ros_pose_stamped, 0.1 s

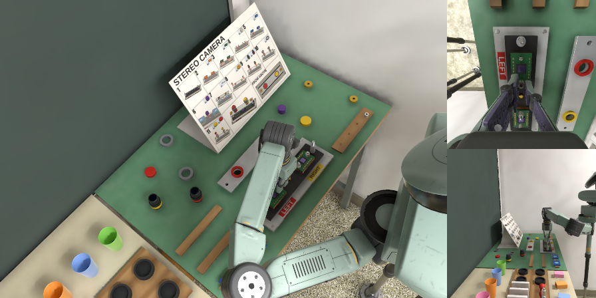R 523 -99 899, 0 0 -100, 96 -28 0, 11. Base. Camera 323 447 2007, 30 -45 -84, -91 -40 -11
pose: {position: {x: 0.5228, y: -0.0994, z: 0.8986}, orientation: {x: -0.801, y: -0.599, z: -0.001, w: 0.000}}
gripper: {position: 0.0107}
base: {forward: 0.0000, left: 0.0000, turn_left: 0.000}

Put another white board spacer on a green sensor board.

pose: {position: {x: 0.5228, y: -0.0994, z: 0.8896}, orientation: {x: -0.801, y: -0.599, z: -0.001, w: 0.000}}
gripper: {position: 0.0067}
